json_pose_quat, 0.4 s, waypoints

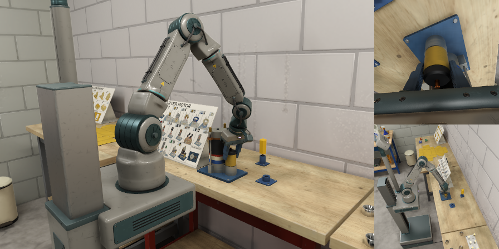R 505 17 91, 10 33 -94, -96 28 0, 46. Base. Camera -403 -743 500, 64 73 -22, 74 -67 -3
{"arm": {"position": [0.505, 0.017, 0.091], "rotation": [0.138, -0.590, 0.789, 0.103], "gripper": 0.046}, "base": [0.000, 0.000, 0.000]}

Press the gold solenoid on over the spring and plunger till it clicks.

{"arm": {"position": [0.505, 0.017, 0.085], "rotation": [0.136, -0.590, 0.789, 0.104], "gripper": 0.035}, "base": [0.000, 0.000, 0.001]}
